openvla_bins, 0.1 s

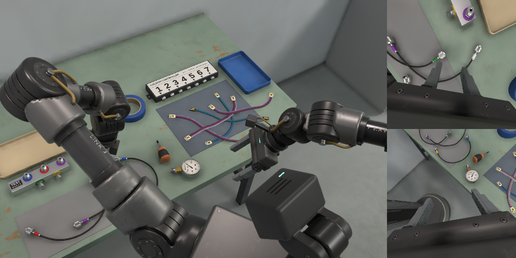R 118 91 1113, -65 47 59, 0 -78 63, 86. L -285 98 1230, -28 58 76, 10 -77 62, 42. Camera 1124, 6 -62 -78

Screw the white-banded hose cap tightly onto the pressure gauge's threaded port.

116 125 146 129 131 149 199 124 122 135 130 122 142 97
